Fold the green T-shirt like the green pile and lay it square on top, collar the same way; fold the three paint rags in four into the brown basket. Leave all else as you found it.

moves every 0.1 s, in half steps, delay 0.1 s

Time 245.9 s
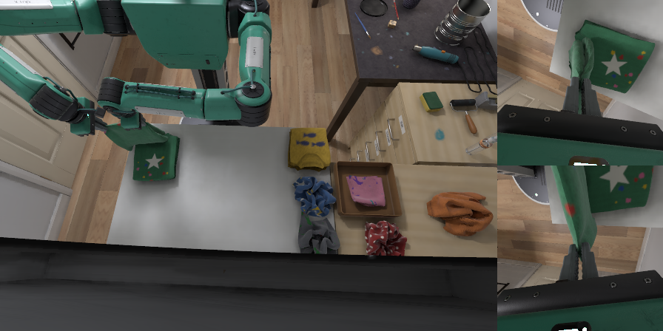C568 R371682363505598520511519402006e297612412 L404682367491598518511519403006e502630351

R503454529486502498500 L504454528484502498500e494452510
R510454528487502499500 L511454526486504498500e500454511
R521456528487502499500 L522456524487504499500e511458511
R533462524489502500500 L535464521489502500500
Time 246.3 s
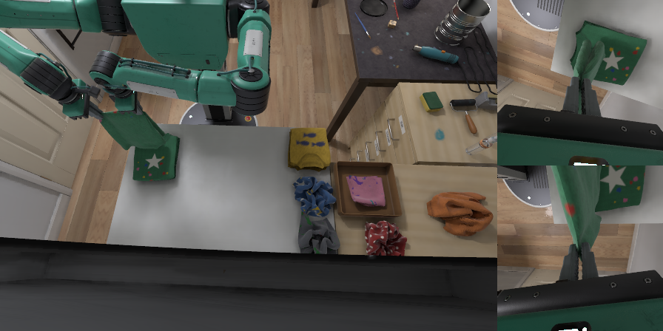C568 R372673369506599511510510401006e294612419 L405673372492599509510510401006e501622353

R541470521491502501500 L542470519492500499500
R537482515 L537482515494500498500
R528492511498500499500 L528492511
R515496506e509488495 L515496506
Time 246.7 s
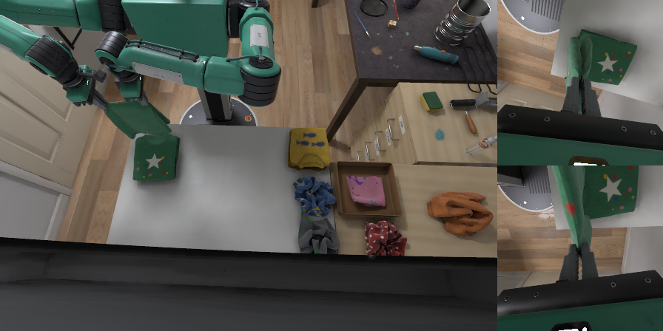C568 R379667373506600504509504400006e296607419 L412667376493600502509503400006e506617354

hold
hold
hold
L504498502499500502500
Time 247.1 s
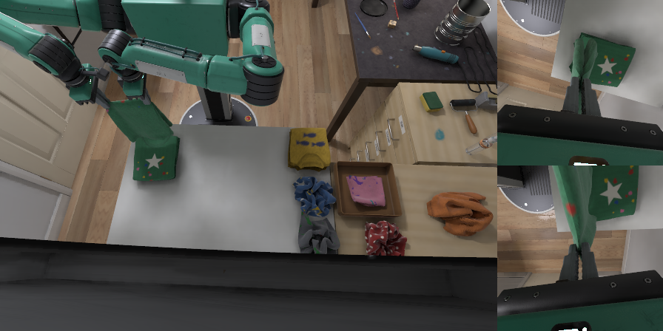C568 R381667373507600504509503400006e297606419 L414667376493600502509503400006e508616354

hold
hold
hold
hold
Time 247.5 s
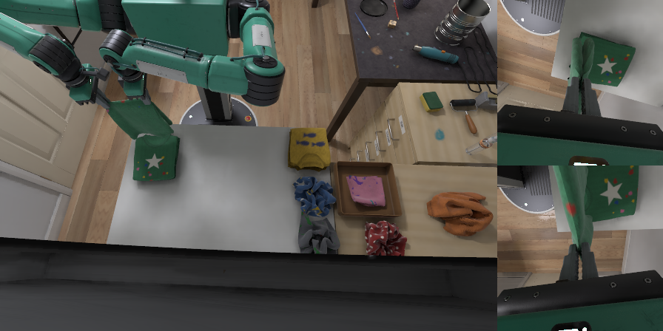C568 R381667373507600504509503400006e297606419 L414667376492600502509503400006e508616354

hold
hold
hold
hold
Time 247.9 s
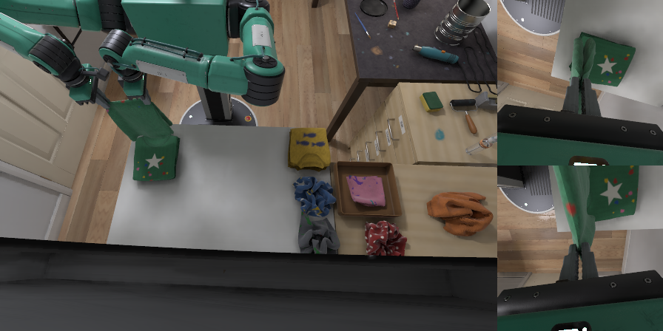C568 R381667373507600504509504400006e297606419 L414667376493600502509503400006e508616354

hold
hold
hold
hold
